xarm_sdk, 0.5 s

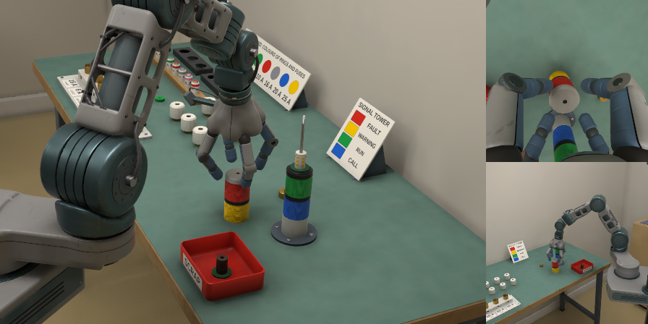R 555 -156 112, 18 1 -98, 72 -68 12, 63, tips 0 -41 157, 41 0 157, 0 41 157, -42 0 158. Base. Camera -675 -787 852, 79 40 -47, 47 -88 5
arm.set_servo_cartesian([554.8, -155.8, 112.5, 172.8, -7.1, 47.7])
arm.set_gripper_position(336)
arm.move_thumb(0.0, -41.3, 157.1)
arm.move_index(41.1, 0.0, 157.4)
arm.move_middle(0.0, 41.1, 157.3)
arm.move_ring(-41.5, 0.0, 157.8)
base.move(0.0, 0.0, 0.0)

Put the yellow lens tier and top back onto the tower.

arm.set_servo_cartesian([554.6, -156.8, 49.0, 172.7, -7.4, 47.6])
arm.move_thumb(0.0, -41.3, 157.0)
arm.move_index(40.9, 0.0, 157.4)
arm.move_middle(0.0, 41.2, 157.3)
arm.move_ring(-41.5, 0.0, 157.9)
base.move(-0.1, 0.0, 0.0)
